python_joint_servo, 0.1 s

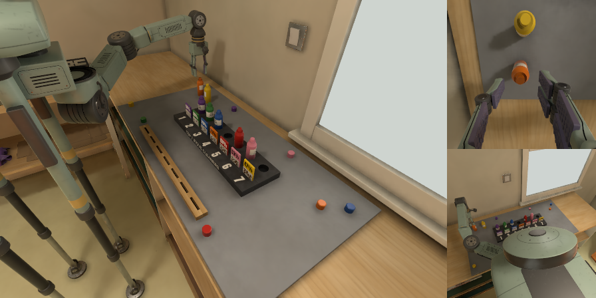R joints -59 104 85 62 80 100 85, 792 282 150, 0 -1 -100, -100 0 0, 52. Torso joints 620. Base. Camera 242 -784 606, 43 64 -64, 84 -54 2
arm.servo_j([-1.023, 1.808, 1.489, 1.083, 1.389, 1.754, 1.486])
arm.gripper.move(0.052)
torso.move(0.620)
base.move(0.000, 0.000, 0.000)

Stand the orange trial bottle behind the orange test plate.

arm.servo_j([-1.024, 1.807, 1.493, 1.081, 1.396, 1.747, 1.490])
